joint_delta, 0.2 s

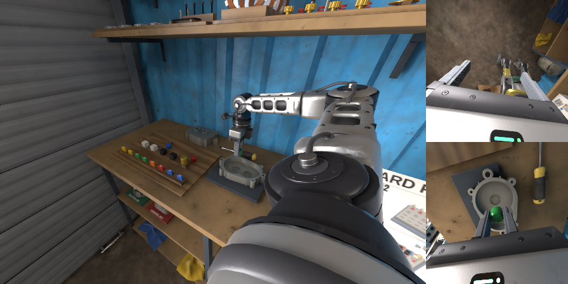R joints 65 102 -77 90 -85 78 -12, 284 -595 121, 0 0 -100, 0 -100 0, 26. L joints -9 127 29 112 130 -90 35, 340 300 354, 0 0 -100, 0 -100 0, 110. Torso joints 461. Base. Head -58 32. Camera 87 -76 506, 45 -72 -53, -85 -53 0

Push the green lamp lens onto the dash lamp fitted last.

R488550478468531479419474 B500500500 E501500
